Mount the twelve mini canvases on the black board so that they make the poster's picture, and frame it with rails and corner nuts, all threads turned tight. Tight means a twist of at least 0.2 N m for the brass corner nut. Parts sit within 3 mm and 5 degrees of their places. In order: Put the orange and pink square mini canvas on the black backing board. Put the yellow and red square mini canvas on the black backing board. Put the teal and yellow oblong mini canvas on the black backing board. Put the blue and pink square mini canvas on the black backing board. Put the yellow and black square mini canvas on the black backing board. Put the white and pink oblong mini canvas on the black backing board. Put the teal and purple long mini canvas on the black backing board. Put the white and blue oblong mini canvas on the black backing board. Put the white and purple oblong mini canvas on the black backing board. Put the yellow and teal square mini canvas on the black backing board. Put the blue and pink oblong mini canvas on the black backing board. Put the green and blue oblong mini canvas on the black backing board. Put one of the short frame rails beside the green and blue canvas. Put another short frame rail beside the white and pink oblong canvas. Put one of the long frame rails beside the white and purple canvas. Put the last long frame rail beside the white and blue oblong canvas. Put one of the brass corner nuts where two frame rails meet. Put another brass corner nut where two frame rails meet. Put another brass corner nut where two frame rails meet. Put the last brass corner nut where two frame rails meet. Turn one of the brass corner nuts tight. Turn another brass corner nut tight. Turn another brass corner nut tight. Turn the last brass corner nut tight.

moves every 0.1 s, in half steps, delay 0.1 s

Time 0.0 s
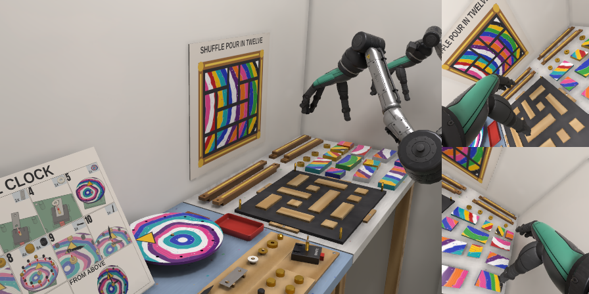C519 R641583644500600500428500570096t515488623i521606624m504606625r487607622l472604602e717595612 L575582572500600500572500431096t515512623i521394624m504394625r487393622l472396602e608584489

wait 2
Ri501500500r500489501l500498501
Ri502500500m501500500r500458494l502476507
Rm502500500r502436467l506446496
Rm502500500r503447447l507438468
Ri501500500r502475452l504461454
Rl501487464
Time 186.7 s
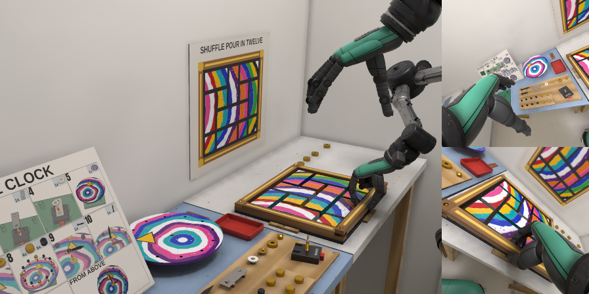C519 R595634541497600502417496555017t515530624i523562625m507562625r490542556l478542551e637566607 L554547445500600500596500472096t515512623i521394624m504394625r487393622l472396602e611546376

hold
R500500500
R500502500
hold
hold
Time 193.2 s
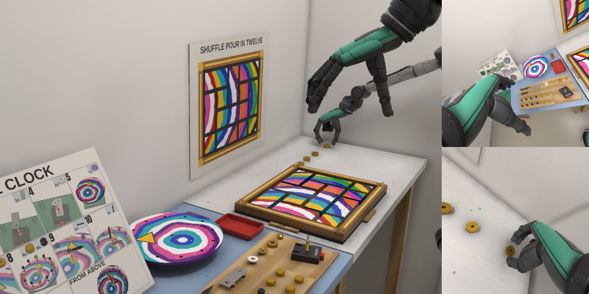C519 R601637682500600500417500555035t514521624i524572625m506572625r490540566l478540559e678551621 L554547445500600500596500472096t515512623i521394624m504394625r487393622l472396602e611546376

R500508502
R500502500
hold
Rt501500500
hold
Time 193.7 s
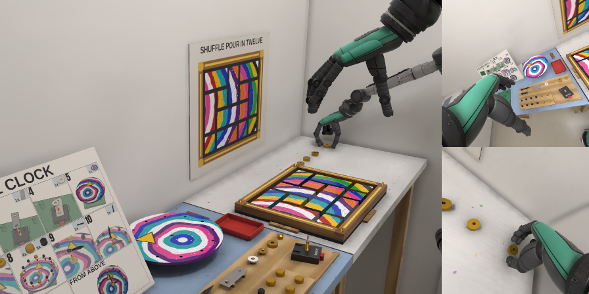C519 R601639682500600500417500555035t515522624i524572625m506572625r490540566l478540559e678552621 L554547445500600500596500472096t515512623i521394624m504394625r487393622l472396602e611546376

Rt501503500i500498500m500497500
Rt500505500i500496500m500495500
Ri500496500
Rt500504500i500496500m500495500
Rt500504500i500496500m500495500
Rt500504500i500496500m500495500
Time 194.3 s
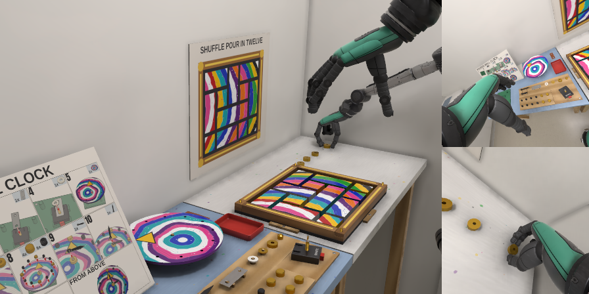C519 R601639682500600500417500555025t515526624i524566625m506566625r490540566l478540559e678552621 L554547445500600500596500472096t515512623i521394624m504394625r487393622l472396602e611546376

Rt500505500i500496500m500495500
Rt500505500i500496500m500499500
Rt500500499i500496500
Rt500500499i500495500
Rt500506499i500499500m500497499
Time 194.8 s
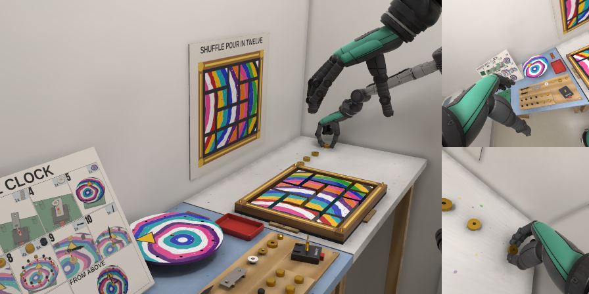C519 R601639682500600500417500555020t515527624i524561626m506564626r490540566l478540559e678552621 L554547445500600500596500472096t515512623i521394624m504394625r487393622l472396602e611546376

Rt501515497i499496499m500493498r500500498l501500499
Rt502523494i499494497m499490496r500500497l501500497
Rt502524492i498491496m499489495
R500496500m499488495r500500497
R498472500i498490497r500500497l500500498
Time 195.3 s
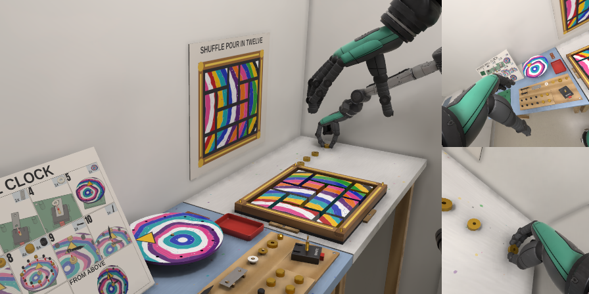C519 R601639682500600500417500555016t515531624i523561625m506563625r490540562l479540556e678552621 L554547445500600500596500472096t515512623i521394624m504394625r487393622l472396602e611546376

R494444494500498502500t502521493l500500498
R482428471500494502500r500500497l500501498
R466432443500488500500
R449454414500482500500t501521493r500501497l500501498
R440480397498476500500
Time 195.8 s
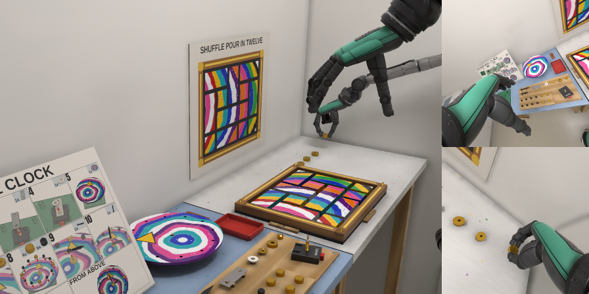C519 R595625672499600500413499549016t515531624i523560625m506563626r491540559l479541554e685547621 L554547445500600500596500472096t515512623i521394624m504394625r487393622l472396602e611546376

R435498387498474500500
R433502386500474500500m500487495r499501499l500501498
R433500384500474500500e471494506
R435498385500476500500e464496503
R435496387500476500500r500501499
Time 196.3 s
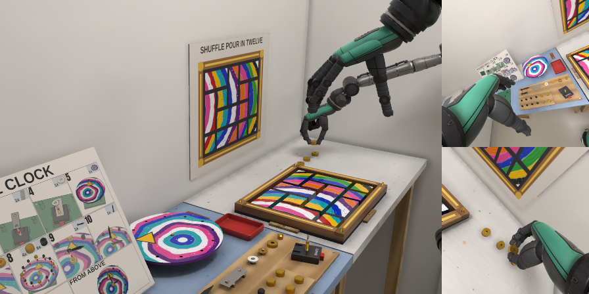C519 R578624644499600501404499529016t515531624i523560625m506563626r490542557l478542551e680547621 L554547445500600500596500472096t515512623i521394624m504394625r487393622l472396602e611546376

R437504385498476498500
R435500389498474500500
R440502395500476500500
R456514420500482502500
R474524450500490502500
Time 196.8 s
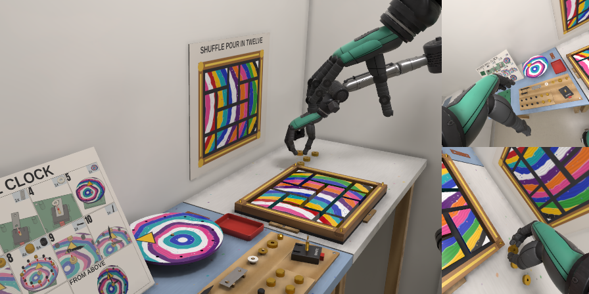C519 R563625617500600501400500509016t515531624i523560625m506563626r490542556l478542551e667549621 L554547445500600500596500472096t515512623i521394624m504394625r487393622l472396602e611546376

R490520479
R496508494500498500500
hold
R500500500
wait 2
R502502500
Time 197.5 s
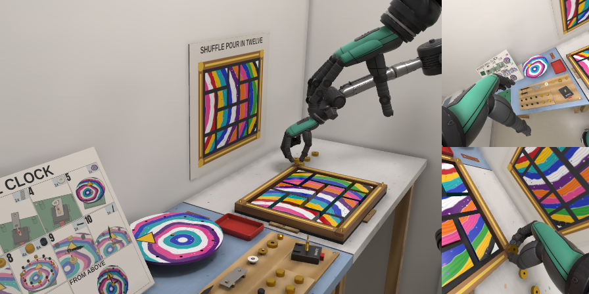C519 R562628614500600501400500507016t515531624i523560625m506563626r490542556l478542551e664550620 L554547445500600500596500472096t515512623i521394624m504394625r487393622l472396602e611546376

R502504500
R502504500
R500502500
R500506500
R500508500
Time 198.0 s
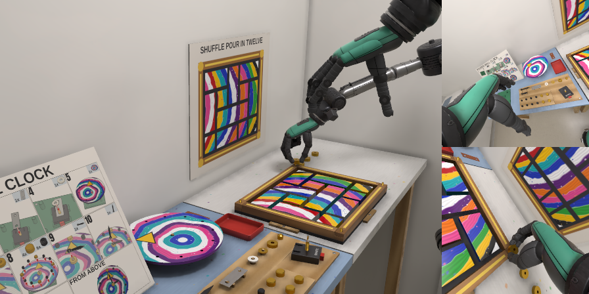C519 R562629614500600501400500507016t515531624i523560625m506563626r490542556l478542551e664550620 L554547445500600500596500472096t515512623i521394624m504394625r487393622l472396602e611546376

R500506500
hold
R502500500
hold
hold
R502500498498528498500m499486493r500501500
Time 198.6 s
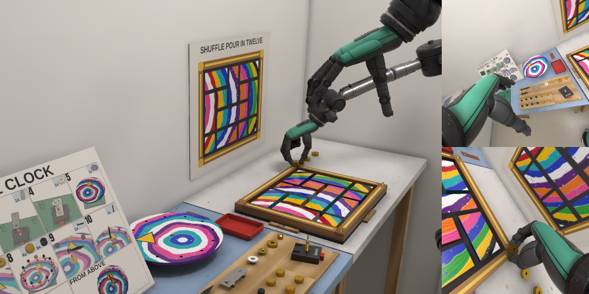C519 R561630614500600501400499507016t515531624i523560625m506563626r490542556l478542551e664550620 L554547445500600500596500472096t515512623i521394624m504394625r487393622l472396602e611546376

R500500498498558498500
R498500498500578500500
R498500500502590502500
R498500500502598500500e449514486
R500500502500604500500
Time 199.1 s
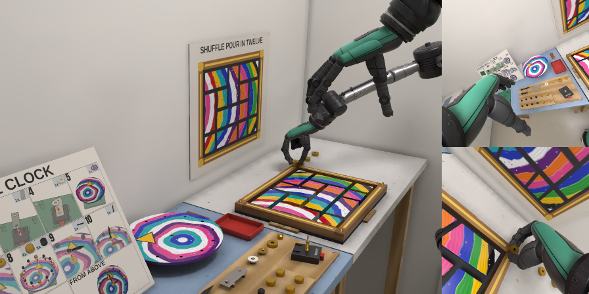C519 R561630615499600501420499560016t514531624i523560625m506563625r490543556l478542551e658553619 L554547445500600500596500472096t515512623i521394624m504394625r487393622l472396602e612546376

R500500502500606500500
R500500502500606500500e420516468
R500500502500604498500
R500500502500604498500
R500500500500598498500
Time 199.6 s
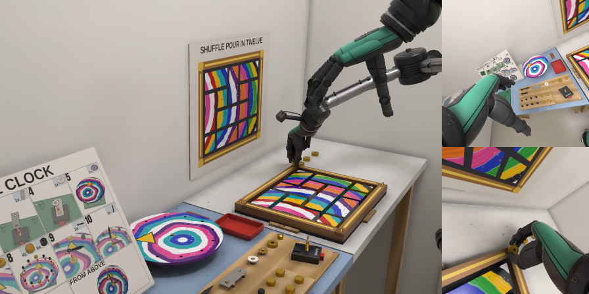C519 R561630615499600500499500600016t515531624i523560625m506563625r490543556l478542551e639558610 L554547445500600500596500472096t515512623i521394624m504394625r487393622l472396602e611546376

R502500500500578498500
R502500500500554498500
R502500498500528500500
R500500498500510500500
R500500498
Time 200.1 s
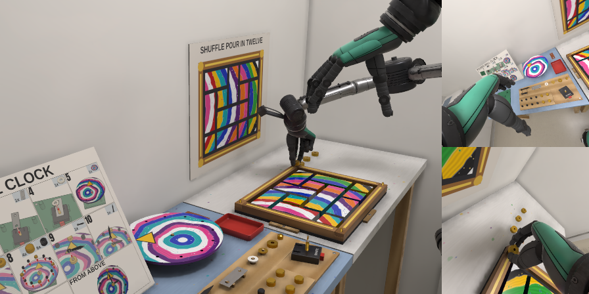C519 R561630615499600500549500587016t515531624i523560625m506563625r490543556l478542551e631561604 L554547445500600500596500472096t515512623i521394624m504394625r487393622l472396602e611546376

hold
Rt502514496i499494498m500491496
Rt500503499i500499499m500498499
Rt500499500i500501500m500501500
Rt500498500i500501500m500501500
Rt500498500i500501500m500501500
Rt500498500i500502500m500502500
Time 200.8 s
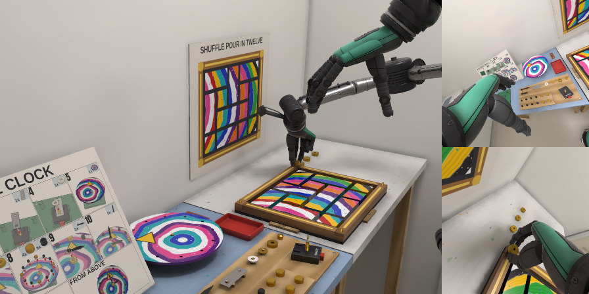C519 R561630615499600500549500587021t515528624i524563625m506566626r490543556l478542551e630561603 L554547445500600500596500472096t515512623i521394624m504394625r487393622l472396602e611546376

R500498500t500494500i500508500m500506500r500499502l500499501
Ri499510500m500507500r500500504l501497503
Ri500507500m500504500r500499504l500499504
Rr500497504l500499503
Rr500497504l500501504
Ri500499500r500499505l501499504
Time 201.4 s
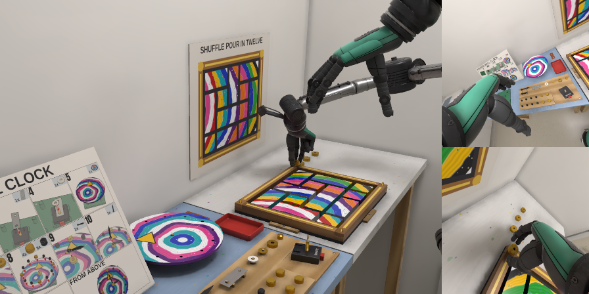C519 R561630615499600500549500587034t515523624i524572625m506572626r490541561l478540555e631561604 L554547445500600500596500472096t515512623i521394624m504394625r487393622l472396602e611546376

R500494502500496500500l501499504
R504476506500486500500r500500502e513480515
R509466515500472500500r500500501e528474528
R514474527500450500500e553472542
R519492536500432500500e568480548
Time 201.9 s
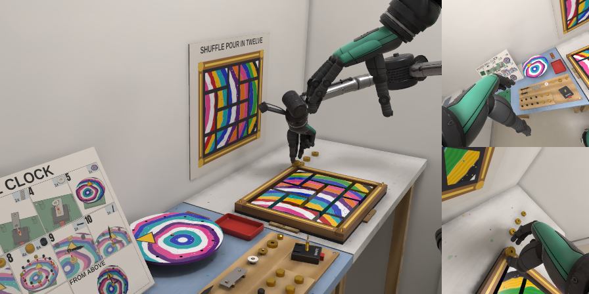C519 R562625617499600501536500593034t515522624i524571625m506571626r490540566l479539559e636557609 L554547445500600500596500472096t515512623i521394624m504394625r487393622l472396602e612546376

R523500540500424500500e582480549
R523500542500424500500e587480543
R521498542498424500500e590482535
R521496540498424502500e590480529
R521498540500422502500
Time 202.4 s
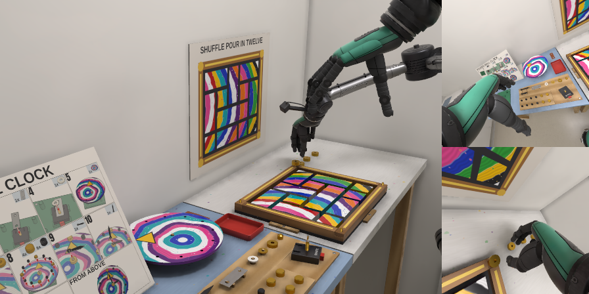C519 R567625628500600500471500596034t515522624i524571625m506571626r490540566l479539559e658552619 L554547445500600500596500472096t515512623i521394624m504394625r487393622l472396602e612546376

R523500540500422502500
R521498542500424502500
R519498542498426502500
R519498542498428502500
R517498539500432502500
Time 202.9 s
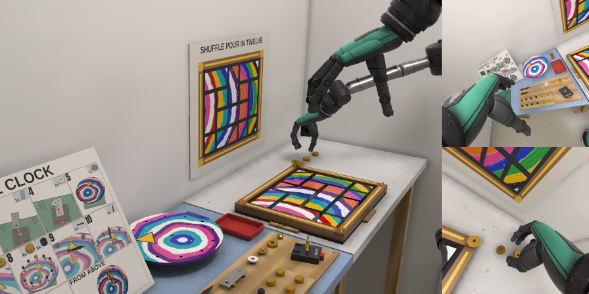C519 R572626637501600500417501556034t515522624i524571625m506571626r490540566l479539559e674549621 L554547445500600500596500472096t515512623i521394624m504394625r487393622l472396602e612546376

R517506537500438502500
R515516535500444502500
R512528531500454502500
R507544519502470502500
R503548508502486500500
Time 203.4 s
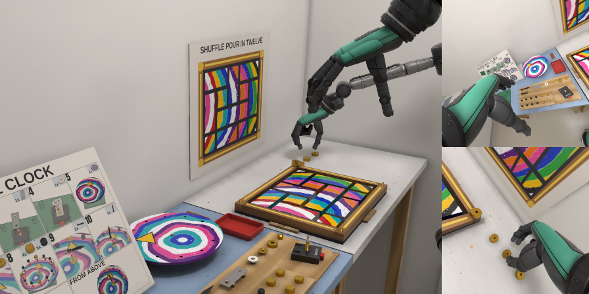C519 R576630645500600500400500510033t515522624i524571625m506571626r490540566l479539559e674551621 L554547445500600500596500472096t515512623i521394624m504394625r487393622l472396602e612546376

R502530502
R500510500
hold
hold
hold
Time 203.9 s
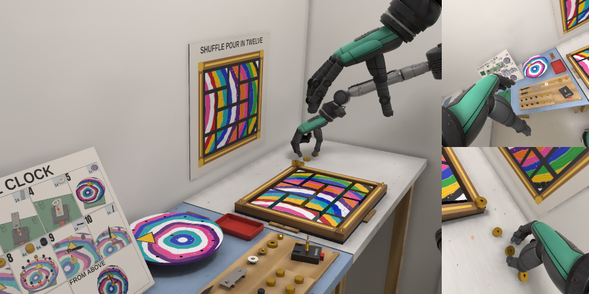C519 R576635646500600501400500506033t515522624i524571625m506571626r490540566l479539559e672552621 L554547445500600500596500472096t515512623i521394624m504394625r487393622l472396602e612546376

R502512500t500499500i500501500m500501500
R502524500
R502522500
R500510500498500502500
hold
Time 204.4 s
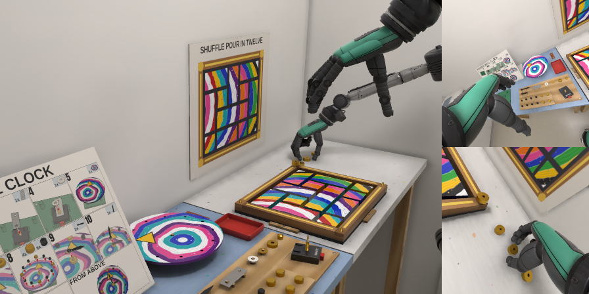C519 R576639646500600500400500506035t515522624i524572625m506572625r490540566l479539559e671554621 L554547445500600500596500472096t515512623i521394624m504394625r487393622l472396602e612546376

R502502500500500500500
hold
hold
Rt501503500i500497500m500497500
Rt500505500i500495500m500495500
Ri500495500m500495500
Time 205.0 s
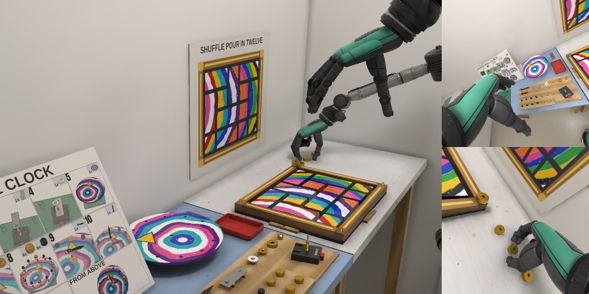C519 R576639646500600500400500506034t515522624i524570625m506571625r490540566l479539559e671554621 L554547445500600500596500472096t515512623i521394624m504394625r487393622l472396602e612546376

Rt500505500i500495500m500495500
Rt500505500i500495500m500495500
Rt500505500i500495500m500495500
Rt500506500i500495500m500494500
Rt500507500i500495500m500494500
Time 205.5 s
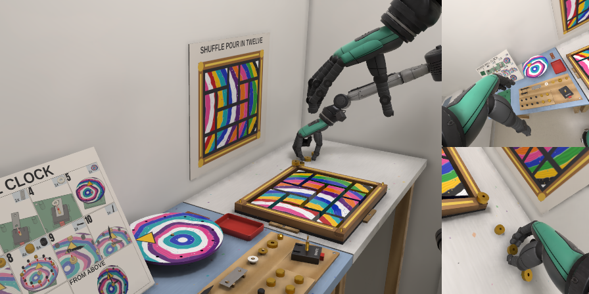C519 R577639646500600500400500506022t515526625i524562626m506564626r490540566l479539559e671554621 L554547445500600500596500472096t515512623i521394624m504394625r487393622l472396602e612546376

Rt500502500i500494500m500499500
Rt500504499i500498500m500498499
Rt501513496i499496498m500494497r500500499
Rt502521494i498493497m499490496r500500497l500500498
R500496500t503527491i498490496m499488495l501500497
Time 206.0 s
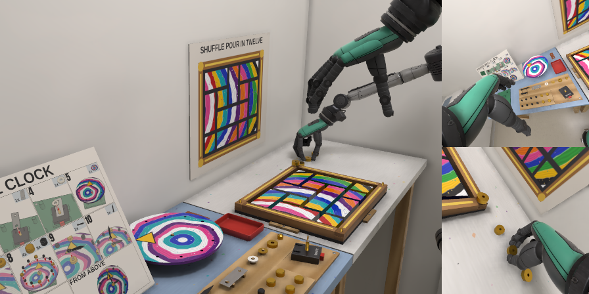C519 R577639646500600500400500506018t515527625i524559626m507562626r490540565l479539559e671554621 L554547445500600500596500472096t515512623i521394624m504394625r487393622l472396602e612546376

R498468498t502525492r500500497
R493438489500498502500t501520494i499491497m500489496r500500497l501501497
R475426460500494500500t501518495i499492497m500490496r500500497e510472503
R455434428500490500500t501517495i498493497r500500497l500500498
R438458399500484500500t501518494r500500497l500500498
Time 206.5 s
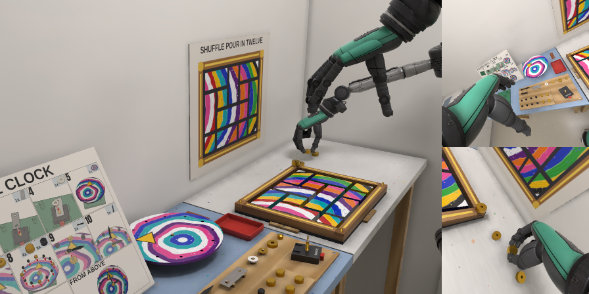C519 R574627641499600500400499504016t515529625i524559625m506562626r490540561l479540555e673549621 L554547446500600500596500472096t515512623i521394624m504394625r487393622l472396602e612546376

R429486382498482500500t501517495i498493498l500500498
R424498376498482500500r500501498l500501498
R426500376500482500500e429504488
R427498376500482500500e423502484 Le498504502
R428498374500482500500r499501499l500501499e418504477
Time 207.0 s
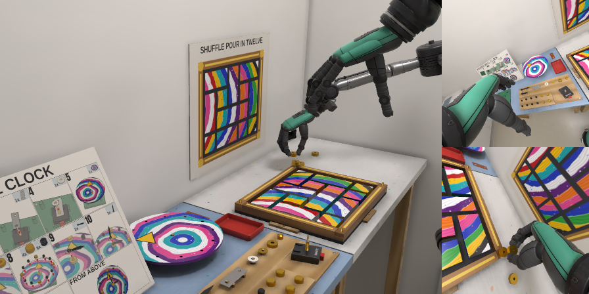C519 R555624611500600500401500489017t515529625i524559626m506562626r491541558l479540552e657550619 L554547445500600500596500472096t515512623i521394624m504394625r487393622l472396602e612545376

R428500374500482500500e414510471
R426500376500482500500t500517495r499501499e413510463
R425500378500482500500t501519494i499491497m499489495r500501499l500501499e411510455
R425498378500482502500t501521493m499488494e412510447
R425498378500482502500t501523492i498490496m499487494r500502499e413512437
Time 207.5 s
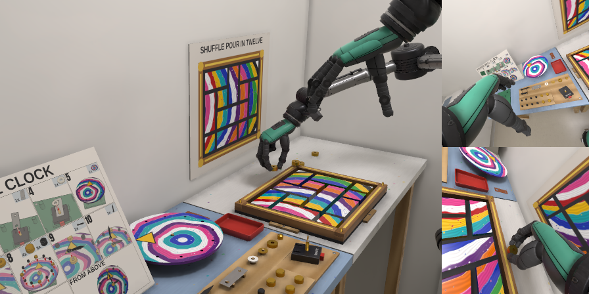C519 R536624580501600501404501473016t515529625i524559626m506562626r490542556l478542551e635553608 L554547445500600500596500472096t515512623i521394624m504394625r487393622l472396602e611546376

R425498378500482502500e415512427
R427498378500482502500e416514415
R431502382502482502500e425516408
R447512410502486502500
R466526443
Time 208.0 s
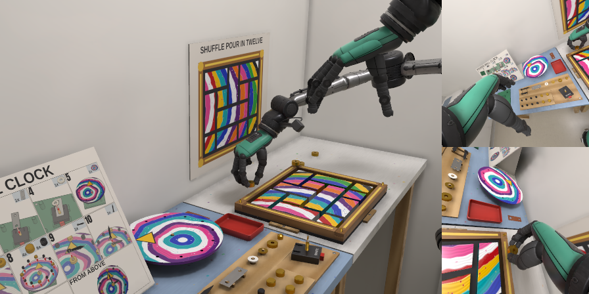C519 R518624549500600501410500457016t515529624i524559625m505561626r490543556l478542551e615557587 L554547445500600500596500472096t515512623i521394624m504394625r487393622l472396602e611546376

R484522477500498502500
hold
Rt500519494i499491497m500489495
R500500502t499516496i499493498m500490496
hold
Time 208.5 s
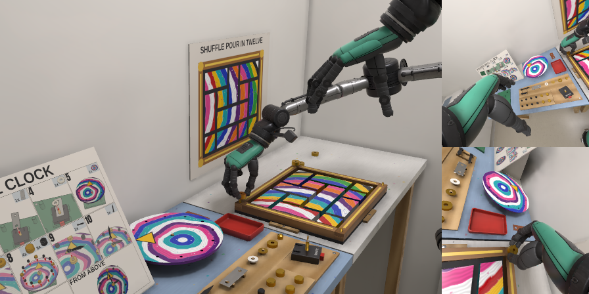C519 R515628544499600501410500456016t515529625i524559625m506562626r490543556l478542551e613559583 L554547446500600500596500472096t515512623i521394624m504394625r487393622l472396602e611546376

R500500500
Rt501517495
hold
hold
hold
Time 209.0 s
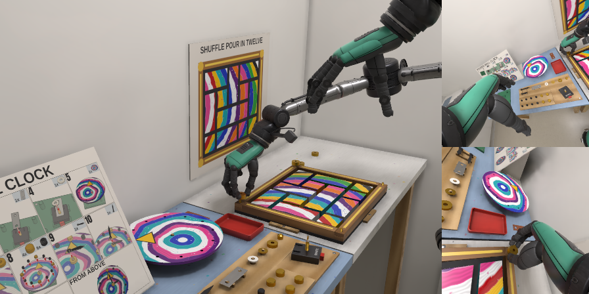C519 R515628544499600501410500456016t514529625i524559625m506562626r490543556l478542551e613559583 L554547445500600500596500472096t515512623i521394624m504394625r487393622l472396602e611546376

hold
R502498500
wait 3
R500502500
R498504498
R498504498
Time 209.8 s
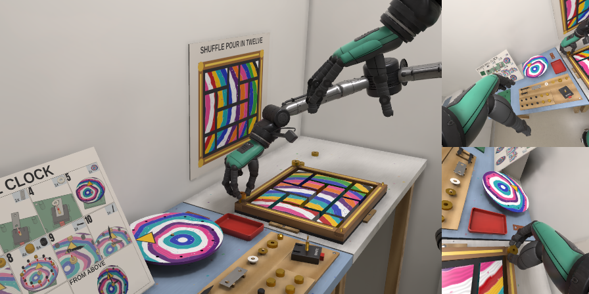C519 R515628544499600501410500456016t514529625i524559625m506562626r490543556l478542551e613559583 L554547445500600500596500472096t515512623i521394624m504394625r487393622l472396602e611546376

R500504500
R500506500
R500508500
hold
R502504500
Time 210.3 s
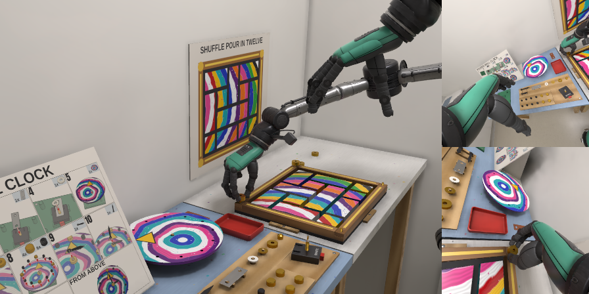C519 R514629544499600501410500456016t514529625i524559625m506562626r490543556l478542551e613560582 L554547445500600500596500472096t515512623i521394624m504394625r487393622l472396602e611546376

hold
Rt501518495i498492497m500489495
Rt501520494i498491497m500488495
Rt501522493i498490496m500487494
R502498500500504500500m500486494
R502498500500526500500i498489496
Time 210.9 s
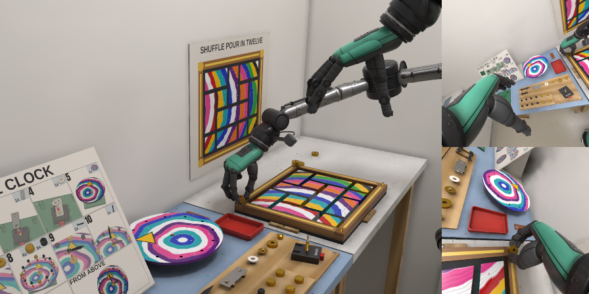C519 R514630544499600501410500456016t514529625i524559625m506562626r490543556l478542551e613560582 L554547445500600500596500472096t515512623i521394624m504394625r487393622l472396602e611546376

R502498500500552500500t502522493e500492506
R500500500500566500500e502510500
R500500502500580500500e499528486
R500500502500598500500
R500500502500600500500
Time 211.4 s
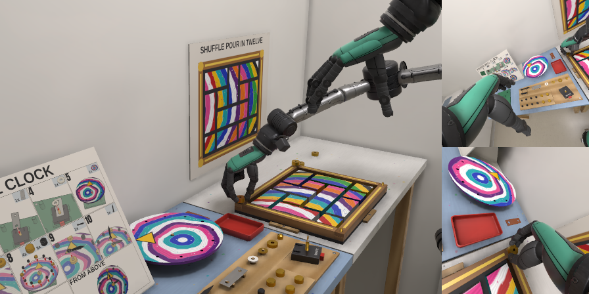C519 R514630544499600501400499507016t514530625i524559625m507562626r490543556l478542551e612563580 L554547445500600500596500472096t515512623i521394624m504394625r487393622l472396602e611546376

R500498502500584500500
R502498502500556500500
hold
R502500500500508500500
hold
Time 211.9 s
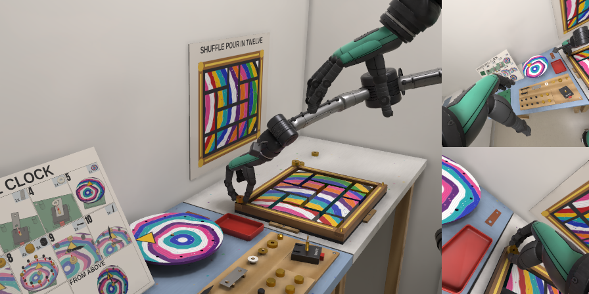C519 R514630544499600500417499555016t514529625i524559625m507562626r490543556l478542551e609564572 L554547445500600500596500472096t515512623i521394624m504394625r487393622l472396602e611546376

hold
Rt502511497i499495498m499493497
Rt500499500i500499500m500499500
R502498500i500501500m500501500
Rt500498500i500502500m500502500
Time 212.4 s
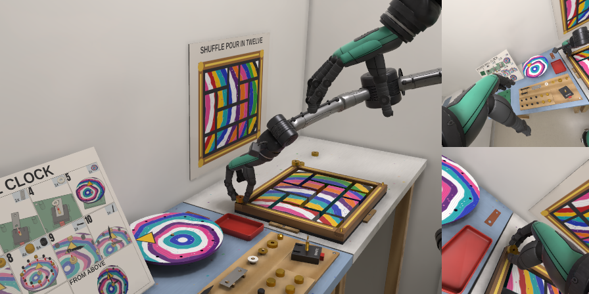C519 R514630544499600500417499556019t514528625i524560626m507564627r490543556l478542551e609564571 L554547445500600500596500472096t515512623i521394624m504394625r487393622l472396602e611546376

Rt500498500i500502500m500502500
Rt500497500i500502500m500502500
Rt500493499i500510499m500507499r500498504l500498503
Rt501496500i499511500r500499503l500499503
Ri499508500r500498507l501498506
Ri500502500m500501500r500500504l500500504
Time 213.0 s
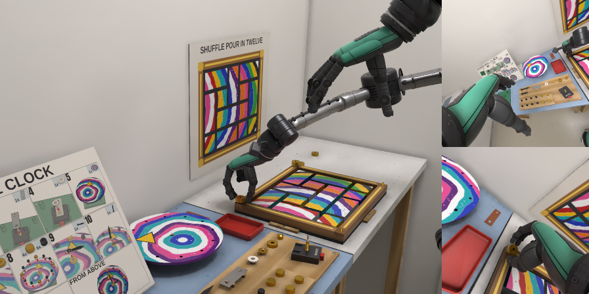C519 R514630544499600500417499556034t514522624i524571625m507571626r490542559l478541553e609564572 L554547445500600500596500472096t515512623i521394624m504394625r487393622l472396602e611546376

Rr500500504
Ri500499500r500500502l500500502
R505488510500498500500r500500502
R516470527500494500500
R536466557500486500500r500500502l501500501e531478585
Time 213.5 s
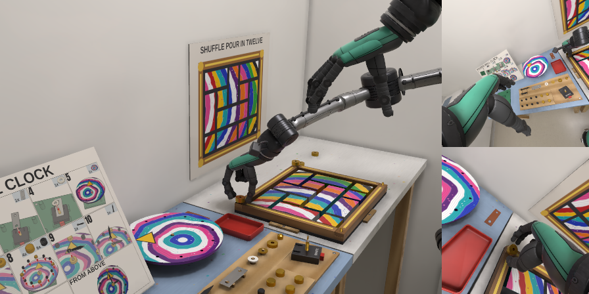C519 R515628545499600501417499555034t515522625i524571625m507571626r490541564l478540558e610563575 L554547445500600500596500472096t515512623i521394624m504394625r487393622l472396602e611546376

R557480591500476500500r500499501e559478615
R571494616500470500500r500499501e584484627
R576498624500468500500r500499501l500499501e597484618
R579502623498468498500e606484605
R577500620498468498500e609480589
